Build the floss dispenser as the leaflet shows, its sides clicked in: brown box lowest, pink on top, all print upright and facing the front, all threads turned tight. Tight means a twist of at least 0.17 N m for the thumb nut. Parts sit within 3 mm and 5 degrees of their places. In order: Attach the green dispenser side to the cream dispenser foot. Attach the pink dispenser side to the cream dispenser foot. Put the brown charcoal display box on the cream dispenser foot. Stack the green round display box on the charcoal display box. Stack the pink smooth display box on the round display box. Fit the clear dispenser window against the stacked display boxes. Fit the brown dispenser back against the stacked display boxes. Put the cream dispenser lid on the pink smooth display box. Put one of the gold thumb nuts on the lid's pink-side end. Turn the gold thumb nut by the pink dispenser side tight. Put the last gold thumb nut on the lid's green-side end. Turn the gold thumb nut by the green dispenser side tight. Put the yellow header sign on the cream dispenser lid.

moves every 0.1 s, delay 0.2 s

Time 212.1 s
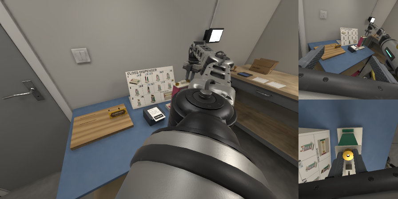C537 R573584410500600499552499415024e564536339 L401519207534516593594493466110e422566134 E434537

R501499502501556500500e501502499
R501499501501556499500
R501499501501556499500
R501499501501556500500
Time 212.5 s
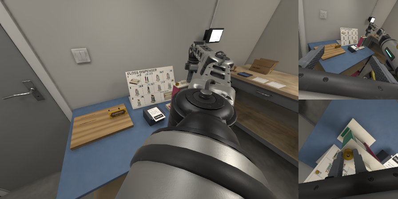C537 R573585410500600500463500407024e564536339 L401519207534516593594493467110e422566134 E434537

R501499501501556500500e501502500
R501499501501556500500
R501499501501543500510
R501499501501521500500
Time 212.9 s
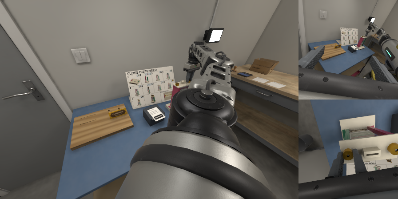C537 R573584410500600500406500466024e564536339 L401519207534516593594493467110e422566134 E434537

hold
hold
R500500499500488500500
R500500499499467500500
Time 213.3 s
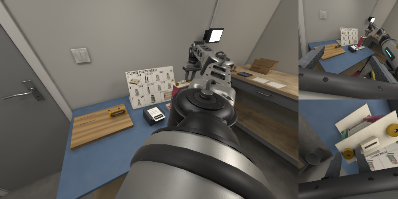C537 R574584411500600501401500484034e565536339 L401519207534516593594493467110e422566134 E434537

R500500500499452500500
R499500501500447500500e500502501
R500500500500446500500
R501500500500446499500
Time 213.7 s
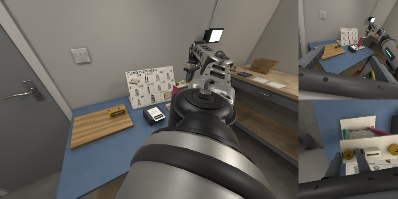C537 R573584411500600500429500429034e564536339 L401519207534516593594493467110e422566134 E434537

R500500500500447499500
R500500500500447500500
R500500500500447500500e501502501
R500500500500447500500
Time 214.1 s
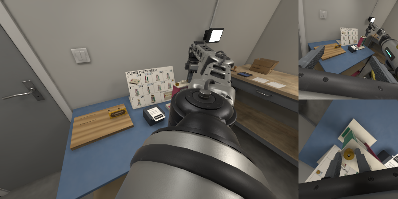C537 R573584411501600500492500400034e565535339 L401519207534516593594493467110e422566134 E434537

R500500500500446500500
R501500500500446499500
R500500500500447499500
R500500500499447500500
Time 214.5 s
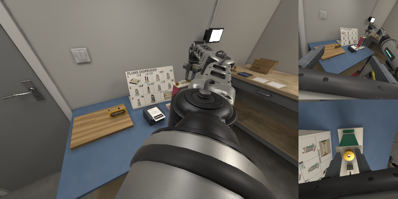C537 R574584411500600501573500432034e565535339 L401518207534516593594493467110e422565134 E434537

R500500500499447500500e499502501
R499500500500447500500
R500500500500446500500
R501500500500446500500
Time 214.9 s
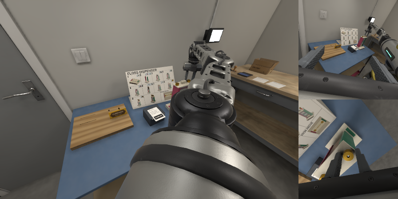C537 R573584411500600500600500505034e565535339 L401519207534516593594493467110e422566134 E434537

R500500500500447500500
R500500500500447500500
R500500500500447500500e500502502
R500500500500447500500
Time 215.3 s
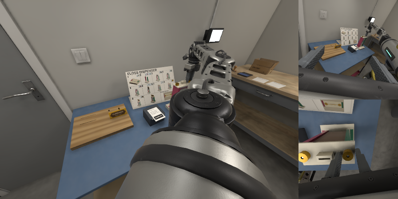C537 R574584411500600500573500568034e565535339 L401519207534516593594493467110e422566134 E434537

R500500500500446499500
R500500500500446499500
R499500500499459500500
R500500500499480500500
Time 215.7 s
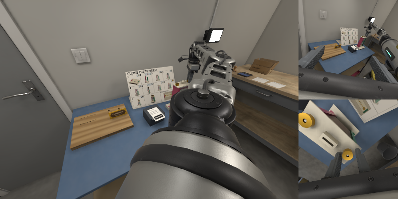C537 R574584411501600501501499600034e565535339 L401519207534516593594493467110e422566134 E434537

hold
R500500500
hold
R500500500500500500494
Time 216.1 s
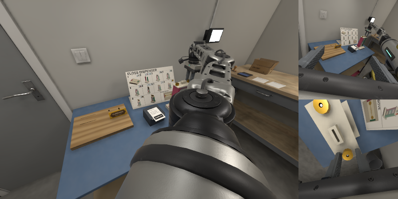C537 R574584411500600500474500597034e564534339 L401519207534516593594493467110e422566134 E434537

hold
R500500500500500500494
hold
R500500501501500500494
hold
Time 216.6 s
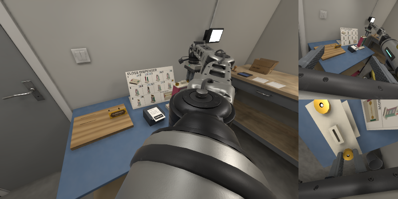C537 R574584410500600500474500596024e564534339 L401519207534516593594493467110e422566134 E434537

R500500501500513500494
R500500501500535500500e499504500
R500500501501550500500
R500500501501555500500
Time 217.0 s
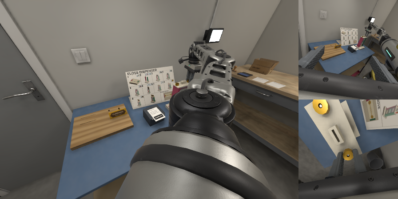C537 R574584410501600500488500599023e565535339 L401519207534516593594493467110e422566134 E434537

R500500501501555500500
R500500502501555500500
R500500502501556500500
R500500501501556500500e501503501
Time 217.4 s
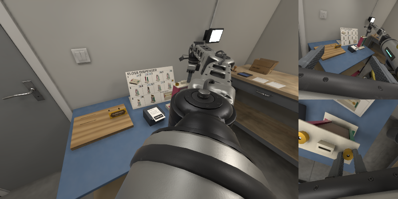C537 R574585410500600500555500584023e565535339 L401519207534516593594493467110e422566134 E434537

R500500501501555500500
R500500501501555500500
R500500501501556500500
R500500501501556500500
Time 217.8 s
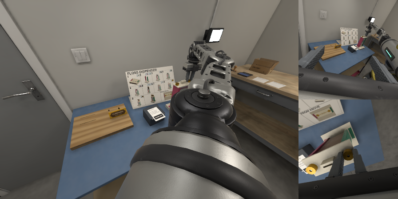C537 R573584410500600500600500506023e565535339 L401518207534516593594493466110e422565134 E434537

R500500501501555500500e499503501 Le501500500
R500500501501555500500
R500500501501556500500
R500500501500556500500
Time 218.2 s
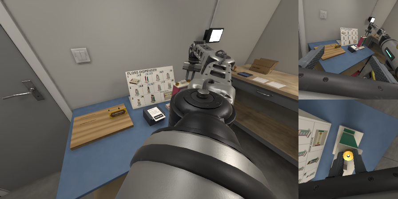C537 R574584410500600500579500439023e565535339 L401519207534516593594493467110e422566134 E434537

R499500501500556501500
R498500501501556501500
R498500501501556500500e501503501
R499500501501556500500
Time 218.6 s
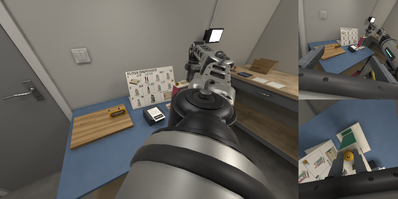C537 R574584410500600500498500400024e565535339 L401519207534516593594493467110e422566134 E434537

R500500502501556500500
R501500501500556500500
R500500501501543500500
R501500500501522500500
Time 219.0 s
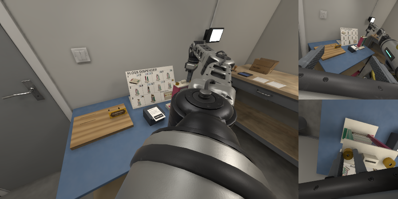C537 R573584410501600500432500426023e565535339 L401518207534516593594493466110e422565134 E434537

R501500500
hold
hold
hold
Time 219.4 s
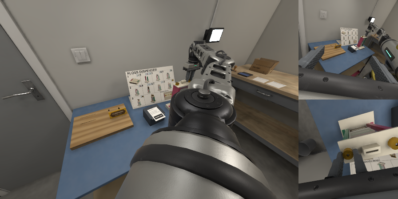C537 R573584411500600501409501458024e565535339 L401518207534516593594493467110e422565134 E434537

R501500500500515500500
R501500500500526500500e500503501
R500500500500519500504
R500500500500507500500
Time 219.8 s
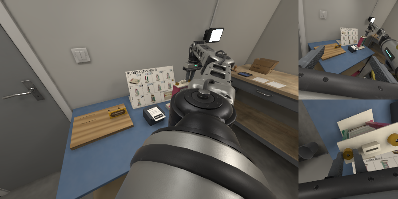C537 R573584411500600500404500471024e565535339 L401518207534516593594493467110e422565134 E434537

hold
R500500500500500500504
hold
hold
R500500500500500500512
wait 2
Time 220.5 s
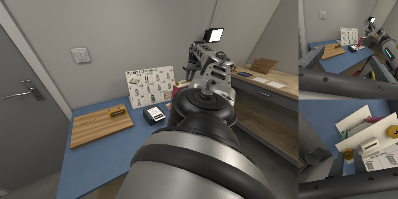C537 R573584411500600500402500482023e564536339 L401518207534516593594493467110e422565134 E434537

hold
R500495500
R500486500
R491478497500498500500
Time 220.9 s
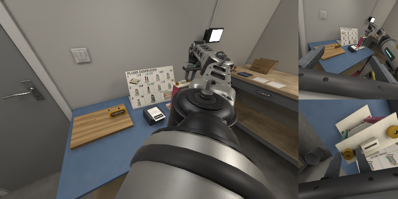C537 R573584410500600500402500482035e564536339 L401518207534516593594493467110e422565134 E434537

R477474493499494500500
R466479489498490499500
R459490487496486499500
R457500486495483498500
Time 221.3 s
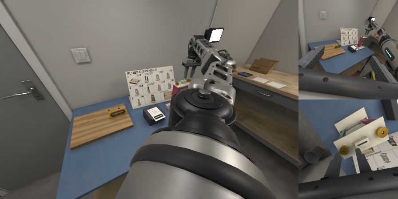C537 R567574409500600500403500476035e566534338 L401518207534516593594493467110e422565134 E434537

R457504486496482498500e498504502 Le501500500
R457507486496482498500
R457508487496482499500
R458510487496483498500
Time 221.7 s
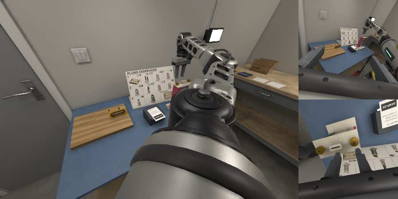C537 R551574403504600495410501456035e566535338 L401519207534516593594493467110e422566134 E434537

R458511487496483498500
R458512487497482498503
R459512487497482497500
R459513487497483497500
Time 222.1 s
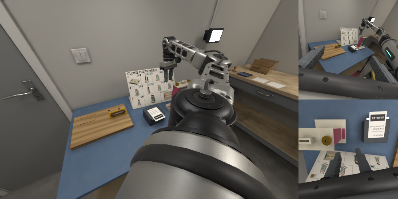C537 R530579397510599491428501431036e561535341 L401519207534516593594493467110e422566134 E434537

R459514488497483497500
R459514488498482497500
R460514488498482497500
R460514488498483496500
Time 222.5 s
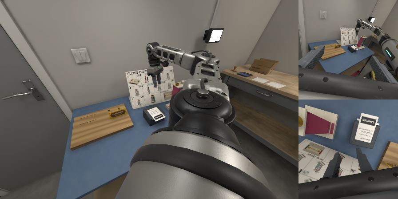C537 R512585391518598490449501414038e552536346 L401519207534516593594493467110e422566134 E434537

R460515489498483496500
R460516489499482496500
R461516489499482496500e468504507
R460516489499483496500e465503505
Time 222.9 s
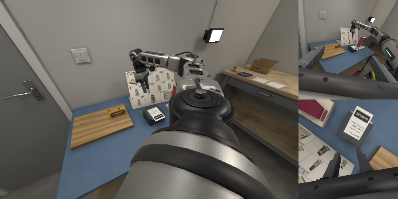C537 R496590387525597493470501405038e542538349 L401519207534516593594493467110e422566134 E434537

R460516490500483496500
R461518489500482496500
R461518489500482496500
R461518490501483496500
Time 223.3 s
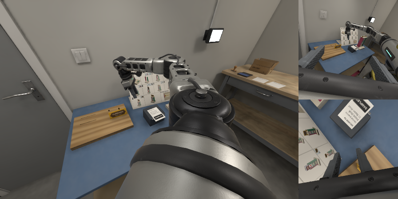C537 R477599382533594501500500400038e522541352 L401519207534516593594493467110e422566134 E434537

R460518490501483497500
R461519490501482497500
R461520491501482496500
R466518492501486497500
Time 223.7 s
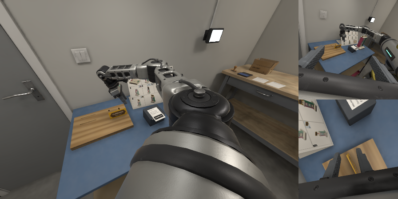C537 R459607377537592511526500404038e505545349 L401519207534516593594493467110e422566134 E434537

R474515493501491498500
R485510496501495499500
R494505499
R499501500
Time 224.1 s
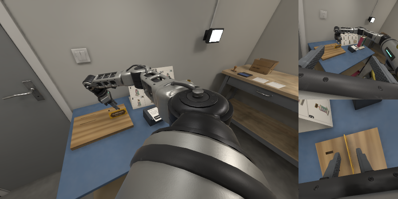C537 R446614374539590519544500410038e492548345 L401519207534516593594493467110e422566134 E434537

hold
hold
R502508502
R504517503
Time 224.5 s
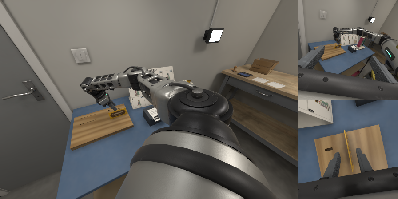C537 R446615374538590519545500411038e492548345 L401519207534516593594493467110e422566134 E434537

R505524503
R505526503
R505524502
R503518501500500501500
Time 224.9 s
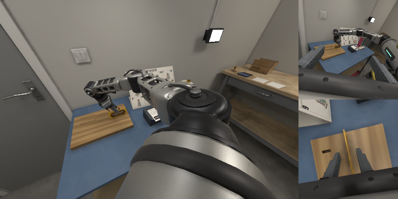C537 R447622375538590519545500410038e492551344 L401519207534516593594493467110e422566134 E434537

R502509501
hold
R500500500
R500500499500501500494
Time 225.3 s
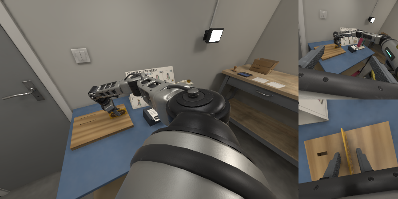C537 R449629376538591519544500410038e492555343 L401519207534516593594493467110e422566134 E434537

hold
R500500500499500500494
hold
R500500500500500500494
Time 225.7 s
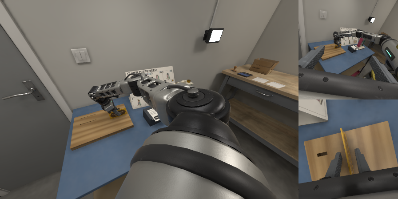C537 R449629375538591519544500410026e492555343 L401519207534516593594493467110e422566134 E434537

hold
R500500500500500500494
hold
R500500500500500500495
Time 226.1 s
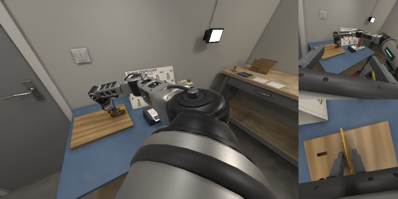C537 R449629375538591518544500410014e492555343 L401519207534516593594493467110e422566134 E434537

hold
R500500500500500500497
hold
R500500500500500500497
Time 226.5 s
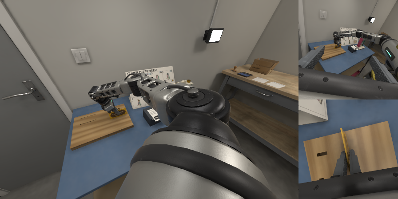C537 R449629375538591518544500410003e492555343 L401519207534516593594493467110e422566134 E434537

hold
hold
R500500500500500500504
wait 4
R500492500
R501483501
R510475507500499500500
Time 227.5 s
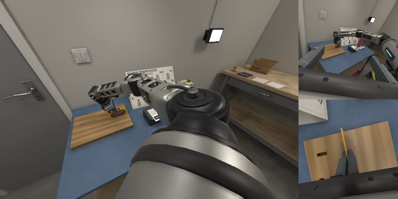C537 R449628375538591518544500410002e492554343 L401519207534516593594493467110e422566134 E434537

R521472515
R530473521500499500500
R536474523
R539475523
